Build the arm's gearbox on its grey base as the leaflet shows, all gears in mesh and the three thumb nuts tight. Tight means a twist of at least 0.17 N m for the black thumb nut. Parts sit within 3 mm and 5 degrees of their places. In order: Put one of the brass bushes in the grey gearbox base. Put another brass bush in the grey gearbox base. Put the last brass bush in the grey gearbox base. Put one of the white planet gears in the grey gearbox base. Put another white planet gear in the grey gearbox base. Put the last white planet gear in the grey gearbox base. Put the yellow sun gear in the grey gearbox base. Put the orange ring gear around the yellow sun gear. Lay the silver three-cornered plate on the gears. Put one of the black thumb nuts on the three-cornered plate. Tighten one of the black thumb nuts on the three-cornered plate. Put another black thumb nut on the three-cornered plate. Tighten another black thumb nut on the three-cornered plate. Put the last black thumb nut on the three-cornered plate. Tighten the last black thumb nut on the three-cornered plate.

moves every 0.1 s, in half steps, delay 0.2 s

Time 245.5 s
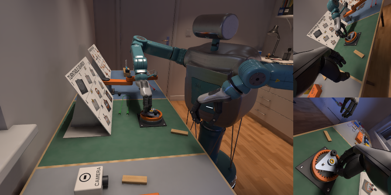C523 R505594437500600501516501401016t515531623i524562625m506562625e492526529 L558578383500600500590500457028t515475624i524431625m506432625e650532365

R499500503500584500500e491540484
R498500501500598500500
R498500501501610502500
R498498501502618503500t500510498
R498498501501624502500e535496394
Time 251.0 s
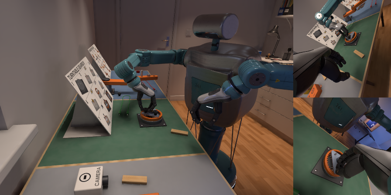C523 R505594438499600501597501476017t514531624i524562625m506563625e494543511 L558578383500600500590500457028t515475624i524431625m506432625e650532365

R501498502497608499500t502513496e488448582
R501498502496590497500e501434555
R500498500497580499500
R500498500497576499500
R500498500500570500500
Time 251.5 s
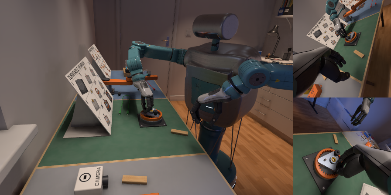C523 R505594438500600501542501409016t515532624i524562625m506563625e490533528 L558578383500600500590500457028t515475624i524431625m506432625e650532365

R501498502500566500500e510468497
R501498502500570500500e495518496
R500498500500586500500e490540485
R498498501500600500500
R500498500498610501500t501512497i499493498
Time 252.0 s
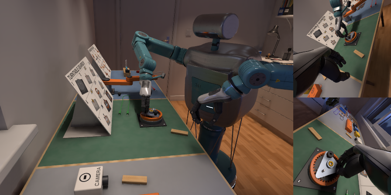C523 R505594438500600501480501402016t515532624i524562625m506563626e493523528 L558578383500600500590500457028t515475624i524431625m506432625e650532365

R500498500498618501500
R498498501500624500500e534496396
R498498501501624502500
R498498501501624502500e548500402
R499498503501624502500
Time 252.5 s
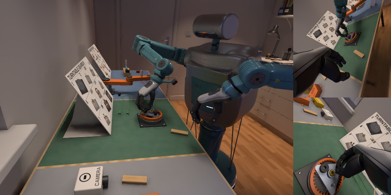C523 R505594437501600500407501464016t515531624i524562625m507563625e496526510 L558578383500600500590500457028t515475624i524431625m506432625e650532365

R499498503501624502500
R499498503501620502500
R499498503501582502500e523538462
R499498503501534502500
R499498503500506500500
